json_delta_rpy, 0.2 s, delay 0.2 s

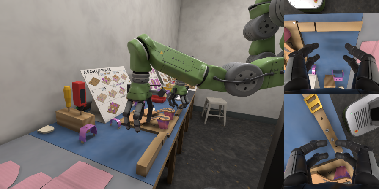R 430 -113 39, 0 0 -100, -91 42 0, 17, tips 19 -17 131, 18 17 131, -18 16 130, -18 -16 130. L 488 323 114, 0 -1 -100, 4 100 -1, 68, tips 19 42 147, 18 -42 147, -18 -42 146, -18 42 147. Base. Camera 286 757 347, 39 -88 -26, -91 -42 4

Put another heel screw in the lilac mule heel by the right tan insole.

{"right": {"position": {"x": 0.2, "y": 0.3, "z": -3.4}}}
